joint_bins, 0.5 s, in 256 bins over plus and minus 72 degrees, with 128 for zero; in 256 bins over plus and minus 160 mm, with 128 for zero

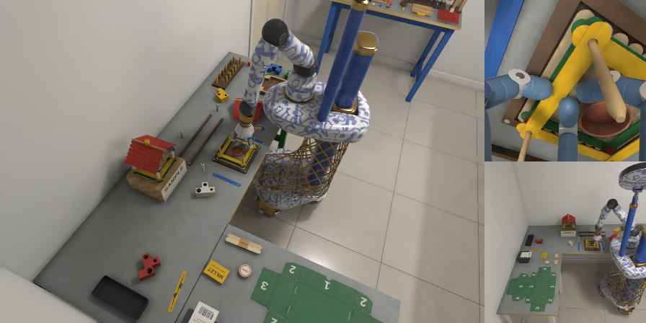R joints -52 38 -1 128 -10 12 -15, 293 267 29, 6 -1 -100, 24 97 0, 16, tips 0 -21 133, 17 10 130, -4 6 132. Torso joints 585. Base. Camera 140 1228 1183, 9 -59 -80, -98 -19 3

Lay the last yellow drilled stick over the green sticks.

129 125 128 129 128 130 128 50 128 126 129 129 128 129 115 136 130 128 128 128 128
